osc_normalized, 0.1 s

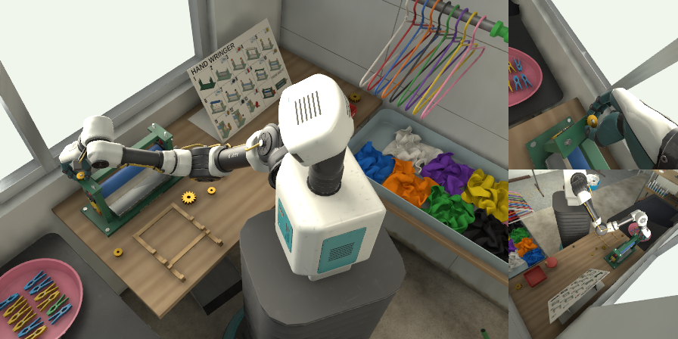R 538 -470 198, 1 2 -100, 86 -51 0, 18, tips 16 30 124, 23 62 125, 6 65 125, -10 40 63, -21 39 57. Base. Camera 302 468 1255, -19 -59 -78, -95 31 0

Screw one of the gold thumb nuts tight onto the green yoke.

[0.000, 0.000, 0.000, 0.000, 0.000, 0.000, 0.94, 0.000, 0.000, 0.000, 0.000, 0.000, 0.000, 0.000, 0.000, 0.000, 0.000, 0.000, -0.008, 0.000, 0.000, 0.000, 0.000, 0.000, 0.000]
